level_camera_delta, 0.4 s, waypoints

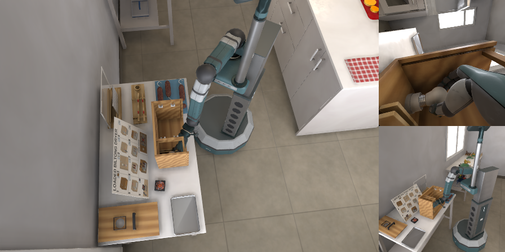R -83 1561 491, -65 66 -38, 2 -48 -88, 40, tips 14 17 125, 21 72 126, 4 72 126. Base. Camera 2426, 1 92 40, 100 -1 0

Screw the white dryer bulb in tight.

R498498500479528431482t503518497i499493499m500496499 B500500500
